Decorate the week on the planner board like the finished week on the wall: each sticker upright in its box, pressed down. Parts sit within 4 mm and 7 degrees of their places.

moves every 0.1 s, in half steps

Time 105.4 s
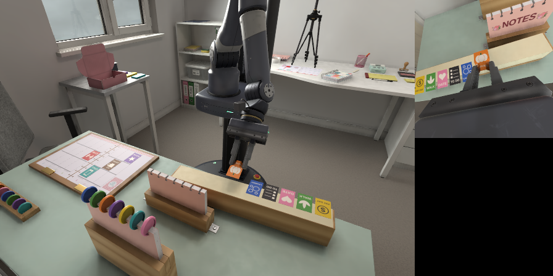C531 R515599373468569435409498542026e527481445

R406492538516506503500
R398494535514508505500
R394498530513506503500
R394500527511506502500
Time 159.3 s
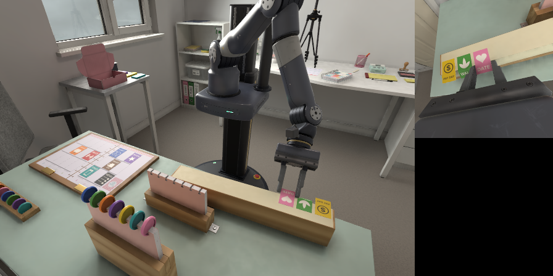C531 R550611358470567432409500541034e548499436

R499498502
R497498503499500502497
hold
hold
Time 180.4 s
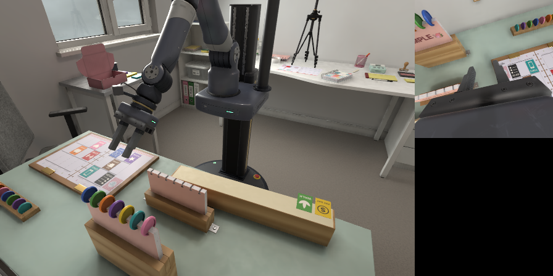C531 R435587373456570444415488552043e486480452

R593476451492502503500
R596480457493500502500
R599484459493500502500
R602488465493498502500
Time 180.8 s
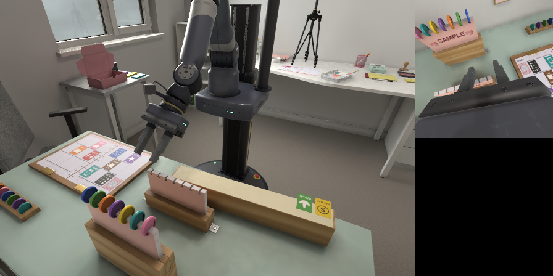C531 R460582361454566440416490553043e498478449

R605492467494498500500
R606496473496498499500
R606500479496498499500
R605504483494498500500
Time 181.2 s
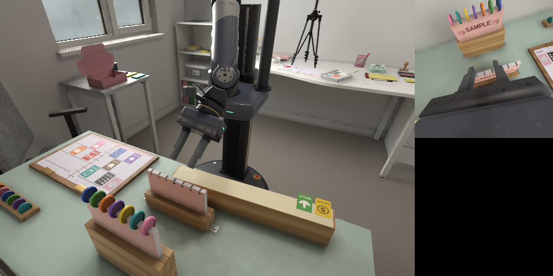C531 R483582355455564438415492553043e510479446

R607508484494496500500
R608510488496496499500
R607514493497496497500
R606518494497494497500
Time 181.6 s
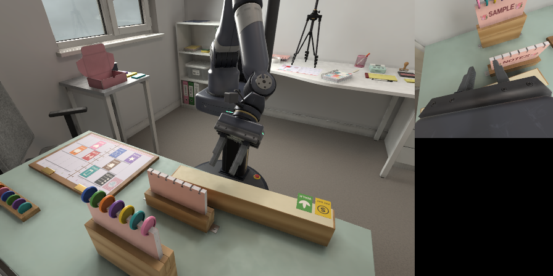C531 R507585352457562434414494550043e523482443

R607520496494494498500
R606524500496494499500
R606528503496494499500
R601532503496494499500
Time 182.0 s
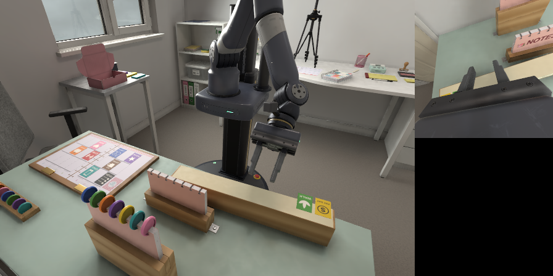C531 R531591352460560431412496547043e536487441

R602536504496492499500
R604540506494492498500
R595540506494492498500
R577536506497492497500
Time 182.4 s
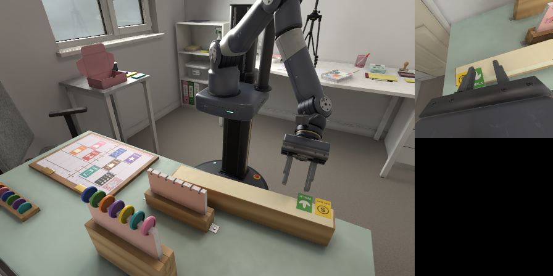C531 R551599353464558427410498543043e549496439

R554526505497494497500
R533516505
R519510503498498499500
R509504502
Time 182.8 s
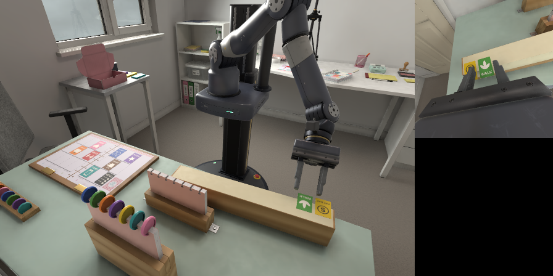C531 R560604353467557425408500540043e554501438

R502500501
R500498500
hold
hold
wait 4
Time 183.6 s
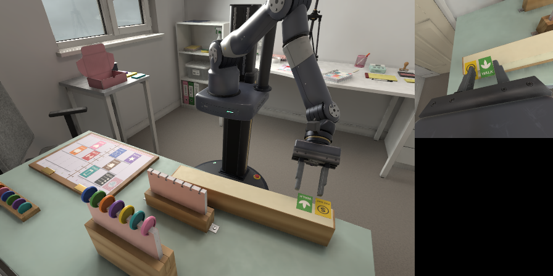C531 R560604353467557425408500540043e555501438

R496500505
hold
hold
hold
R499506502
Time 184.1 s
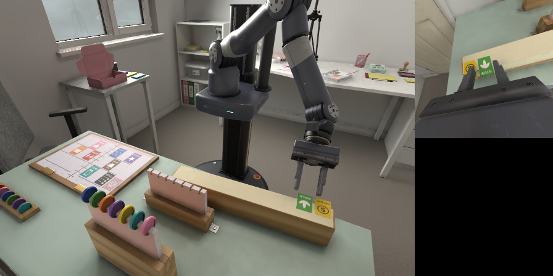C531 R560604353467557425408500540043e554501438

R496516502
R496522502
R496520502
R497512503
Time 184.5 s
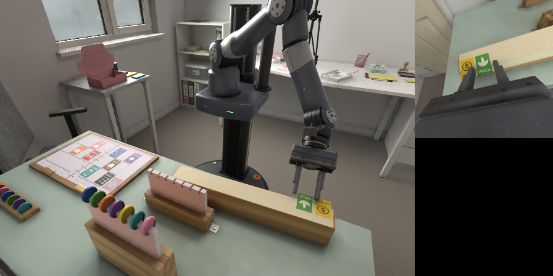C531 R559609353467557425408500540043e555504437

hold
hold
R500504503
R500510503
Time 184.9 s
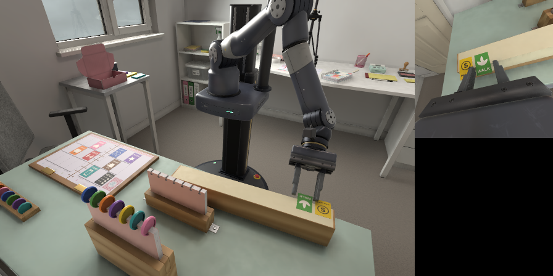C531 R559609354467557425408500540043e555504436

R499510502
R499506502
R499502502
hold
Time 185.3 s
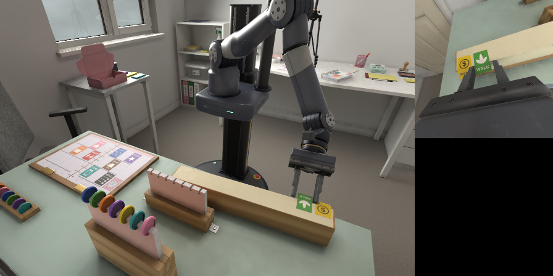C531 R559611354467557425408500540043e556506436

R499498502500500500484
hold
hold
hold
